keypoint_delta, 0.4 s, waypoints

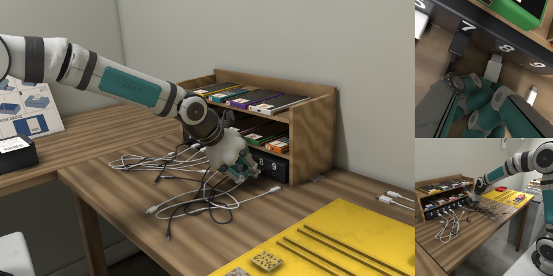R 70 440 921, 51 81 28, 26 17 -95, 6, tips 0 -5 144, -21 7 90, 8 10 148, 14 3 115, 9 -7 116. Base. Camera 459, -2 34 94, 100 7 0

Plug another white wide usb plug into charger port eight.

R506500491486498516481503526t500502498i501500503m499498499r499495496l502504495 B500500500
